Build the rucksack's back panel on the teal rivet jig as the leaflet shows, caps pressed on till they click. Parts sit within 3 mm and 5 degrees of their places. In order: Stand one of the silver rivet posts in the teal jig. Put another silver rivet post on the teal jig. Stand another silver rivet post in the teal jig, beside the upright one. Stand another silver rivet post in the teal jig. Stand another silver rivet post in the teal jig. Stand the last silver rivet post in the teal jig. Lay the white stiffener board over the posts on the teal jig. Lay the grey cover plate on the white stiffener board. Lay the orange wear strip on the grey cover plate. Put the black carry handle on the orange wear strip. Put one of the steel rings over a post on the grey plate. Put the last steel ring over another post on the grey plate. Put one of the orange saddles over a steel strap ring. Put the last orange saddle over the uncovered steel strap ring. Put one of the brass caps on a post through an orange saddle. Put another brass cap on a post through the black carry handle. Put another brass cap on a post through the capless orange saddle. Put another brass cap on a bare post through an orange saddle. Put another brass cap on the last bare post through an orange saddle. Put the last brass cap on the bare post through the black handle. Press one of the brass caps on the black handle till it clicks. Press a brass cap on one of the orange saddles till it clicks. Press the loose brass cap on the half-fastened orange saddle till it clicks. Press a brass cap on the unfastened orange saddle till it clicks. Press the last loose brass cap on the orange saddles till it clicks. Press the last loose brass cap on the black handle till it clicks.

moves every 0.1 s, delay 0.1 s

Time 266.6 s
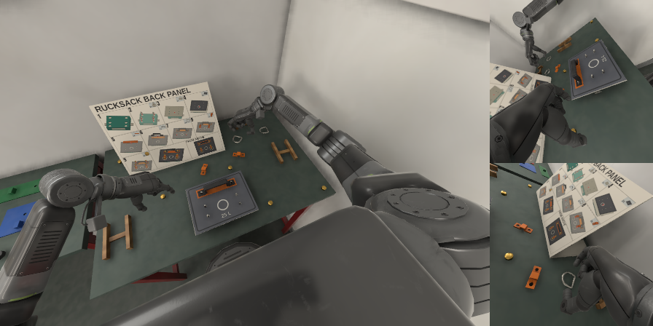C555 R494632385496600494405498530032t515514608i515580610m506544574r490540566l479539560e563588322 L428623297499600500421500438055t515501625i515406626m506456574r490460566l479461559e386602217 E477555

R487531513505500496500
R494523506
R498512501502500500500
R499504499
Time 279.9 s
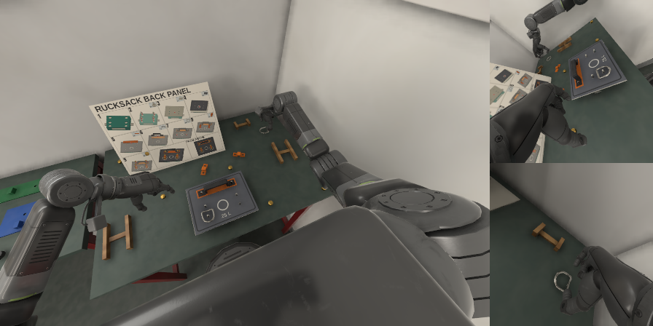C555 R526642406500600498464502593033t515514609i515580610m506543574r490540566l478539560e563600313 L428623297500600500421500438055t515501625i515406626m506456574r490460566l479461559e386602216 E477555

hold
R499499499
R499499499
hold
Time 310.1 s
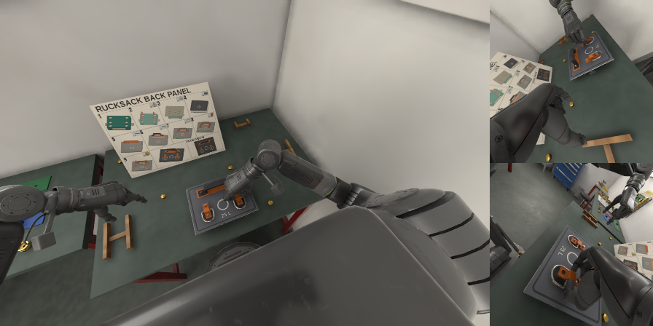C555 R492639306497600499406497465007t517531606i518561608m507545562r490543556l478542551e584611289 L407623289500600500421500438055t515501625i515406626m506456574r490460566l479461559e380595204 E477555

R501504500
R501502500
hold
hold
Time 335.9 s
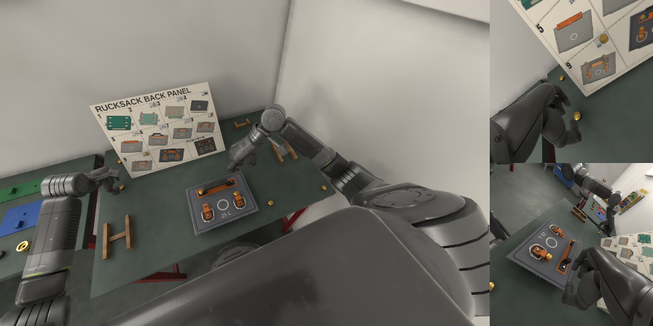C555 R497623327500600500407500463015t517526606i517568608m506543574r490540566l478539560e580603303 L372646321500600500541500409017t517476607i517431608m506456574r490460566l478461560e396610223 E477555

L501512499
L501510499
L501506499
hold
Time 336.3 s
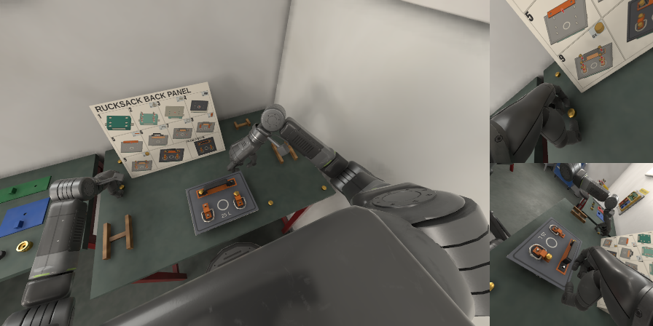C555 R497623327500600500407500463015t517526606i517568608m506543574r490540566l478539560e580603303 L372650321500600500541500409017t517476607i517431608m506456574r490460566l478461560e397611222 E477555

hold
L500499500
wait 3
Lt501495500i501505500
hold
Li501505500
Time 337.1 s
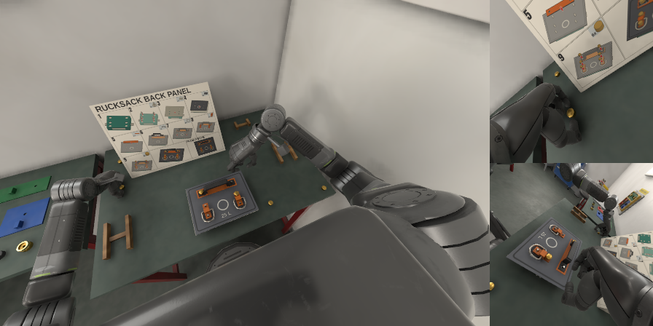C555 R497623327500600500407500463015t517526606i517568608m506543574r490540566l478539560e580603303 L372651321500600500541500409014t517473607i517433608m506456574r490460566l478461560e397611222 E477555

Li500505500
Lt500499500i500505500
Lt500498500i501505500
Lt500497500i501505500
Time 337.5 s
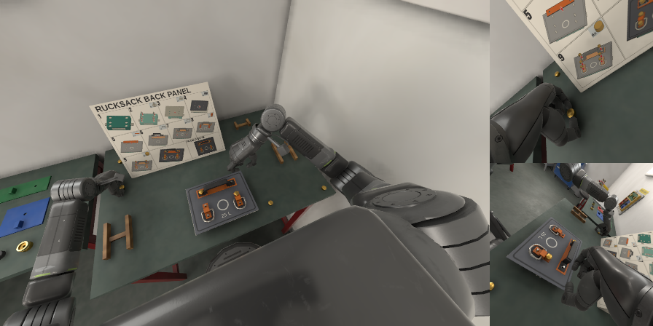C555 R497623327500600500407500463015t517526606i517568608m506543574r490540566l478539560e580603303 L372651321500600500541500409008t518470607i518438608m506456574r490460566l478461560e397611222 E477555

Lt500500499i500501499
Lt500498498i500502498m500500498r500500498l500500498
Lm500500497r500500497l501500497
Lt500497499i500503499m500500497r500500497
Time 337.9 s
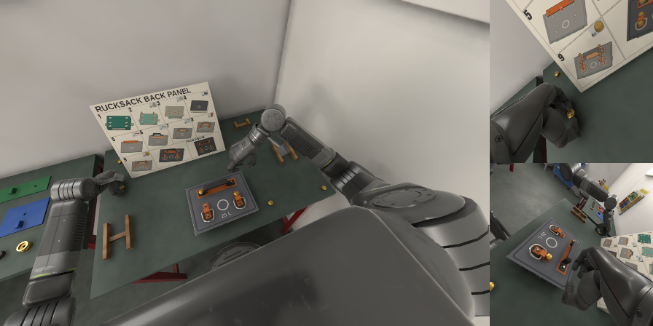C555 R497623327500600500407500463015t517526606i517568608m506543574r490540566l478539560e580603303 L372651321500600500541500409006t518469606i518440607m506456573r490460565l478461559e397611222 E477555

Lm500500497r500500497l501499497
Lm500500497r500500497
Lm500500497l500500498
Lm500500497r500499498l500499498
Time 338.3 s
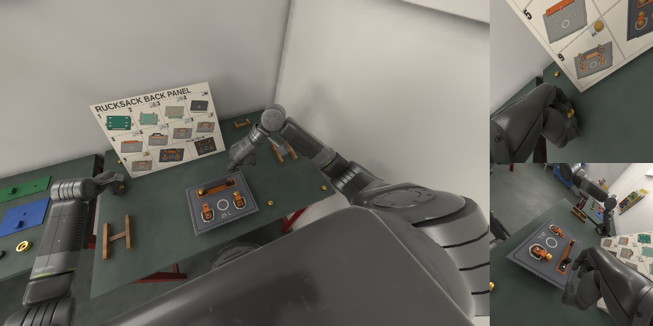C555 R497623327500600500407500463015t517526606i517568608m506543574r490540566l478539560e580603303 L372651321500600500541500409006t518468606i518440608m506456569r490460561l479460555e397611222 E477555

L500498499
L500495499
L502490499
L507482498500503501500
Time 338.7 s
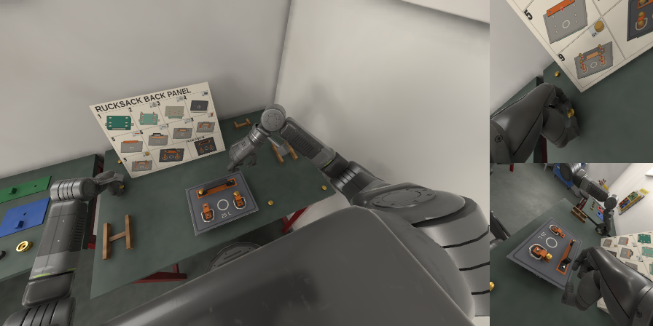C555 R497623327500600500407500463015t517526606i517568608m506543574r490540566l478539560e580603303 L372650321500600500541500409006t518468606i518440608m506456566r490459560l479459554e397611222 E477555

L515475497500507501500
L529474493500514500500
L542476489500520499500
L550480487500525500500
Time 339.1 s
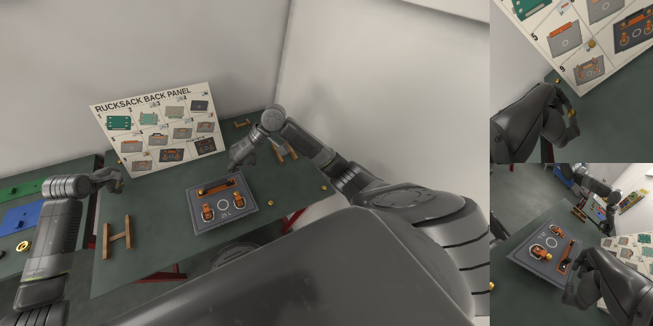C555 R497623327500600500407500463015t517526606i517568608m506543574r490540566l478539560e580603303 L380641319500600500528500404006t518468606i518440608m506456566r490459559l479459554e394609219 E477555

L553484487499527500500
L554487487499527500500
L554489487500527499500
L555491486500528499500
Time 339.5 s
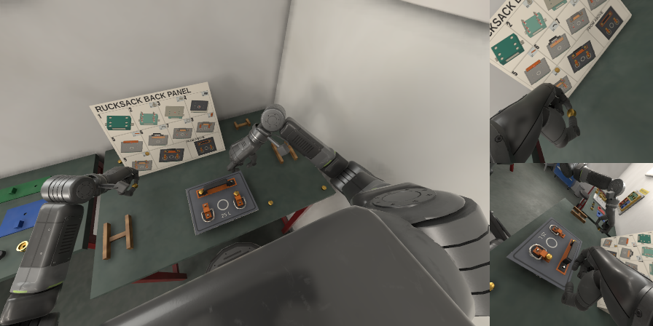C555 R497623327500600500407500463015t517526606i517568608m506543574r490540566l478539560e580603303 L401635314499600500493500400006t518468606i518440608m506456566r490459559l479459554e393608216 E477555

L556492486499528499500
L555492487499528500500
L556493487500528499500
L556494487500528499500
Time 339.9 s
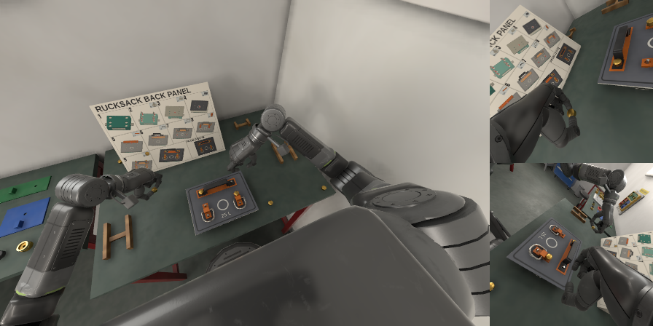C555 R497623327500600500407500463015t517526606i517568608m506543574r490540566l478539560e580603303 L423632309499600500455499411006t518468606i518440608m506456566r490459559l479459554e393608218 E477555

L555495487500527499500
L554495487500527500500
L554496487499527500500
L552499487499526499500
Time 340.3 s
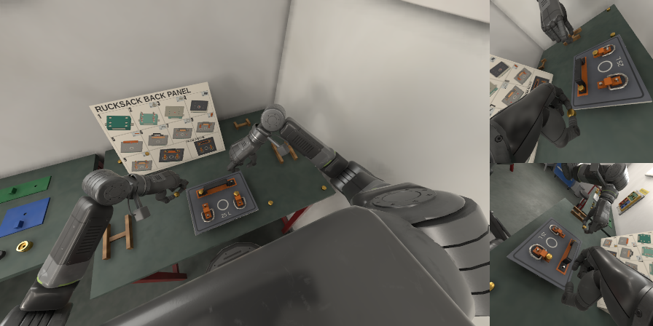C555 R497623327500600500407500463015t517526606i517568608m506543574r490540566l478539560e580603303 L445630303499600500425499434006t518468606i518440608m506456566r490459559l479459554e396610226 E477555

L547502489500524499500
L536507491500518499500
L522508494500511500500
L510507496500505500500
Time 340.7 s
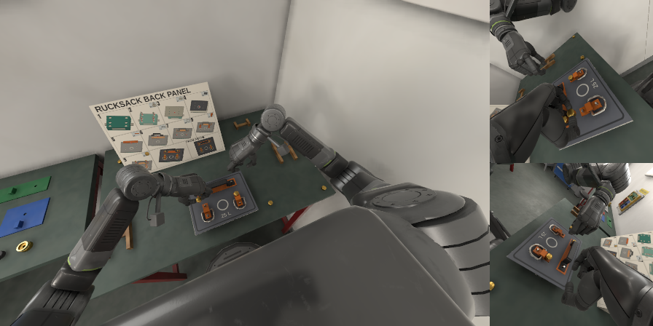C555 R497623327500600500407500463015t517526606i517568608m506543574r490540566l478539560e580603303 L462632299499600500409499459006t518468606i518440608m506456566r490459559l479459554e401611232 E477555

hold
L500500499500500499500
hold
hold
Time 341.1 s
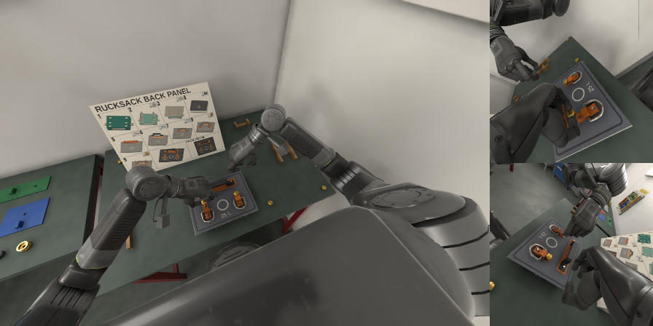C555 R497623327500600500407500463015t517526606i517568608m506543574r490540566l478539560e580603303 L464633299500600500408499461006t518468606i518440608m506456566r490459559l479459554e401612232 E477555

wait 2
Li501504498r500499499
hold
L498500499
hold
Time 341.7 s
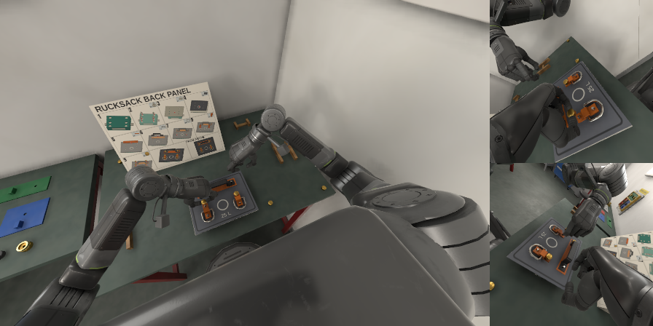C555 R497623327500600500407500463015t517526606i517568608m506543574r490540566l478539560e580603303 L463633299500600500408500461005t518468606i518440608m506456566r490458559l479459554e401612232 E477555

hold
L500499500
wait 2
L500503499500500499500
L500507498500500498500
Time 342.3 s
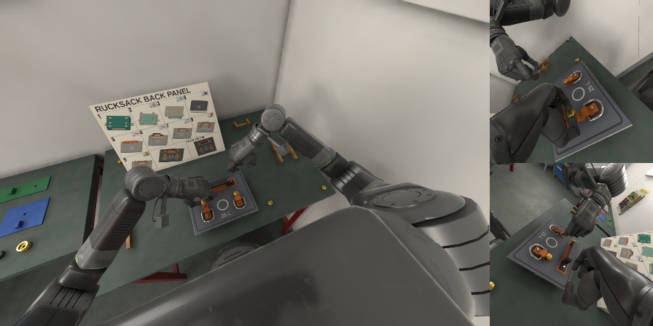C555 R497623327500600500407500463015t517526606i517568608m506543574r490540566l478539560e580603303 L463634299500600500408500461005t518468606i518440608m506456566r490458559l479459554e401612232 E477555

L499510498
L499510499
L499509499
L500507499
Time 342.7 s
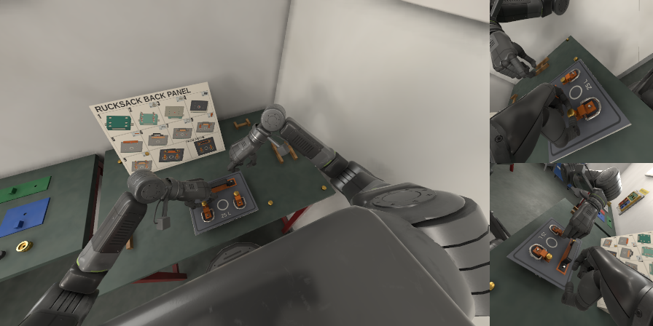C555 R497623327500600500407500463015t517526606i517568608m506543574r490540566l478539560e580603303 L463638299501600499408501461005t518468606i518440608m506456566r490458559l479459554e402613229 E477555

L500505500
L500504500
hold
hold
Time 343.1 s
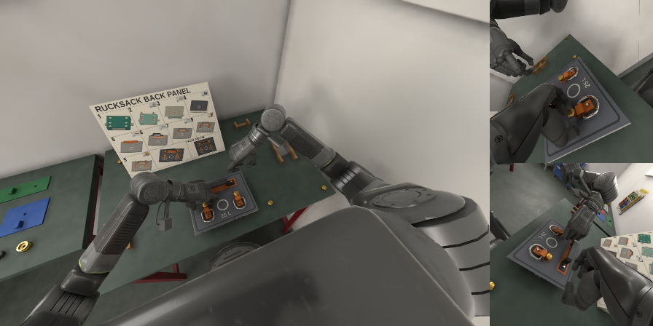C555 R497623327500600500407500463015t517526606i517568608m506543574r490540566l478539560e580603303 L463640299501600499408501461005t518468606i518440608m506456566r490458559l479459554e402613229 E477555

hold
R500493505500501499500 Lt500499500i500502499
R501488512500502499500 L500498499t500500499i500501500
R502487526500504500500 Lt500501500i500499500
R504490539500506500500 L499497500t500502500i500498500
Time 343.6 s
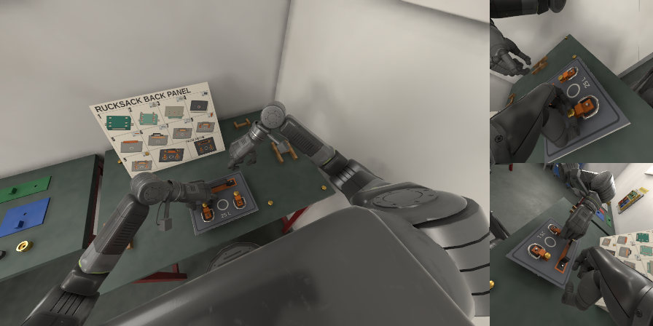C555 R497620330500600500406500465015t517526606i517568608m506543574r490540566l478539560e578601306 L463640299501600499408501461006t518469606i518439608m506456566r490458559l479459554e402613229 E477555

R505493549500507500500 L499497500t500503500i500498499
R506496552500508500500 L500497500t500503501i500497500
R506499553500508500500 L500495499t499505500i499494500m500500503r500500502l500500502
R506501551501508500500 L500492500i499494500m500500505r500501505l500501504
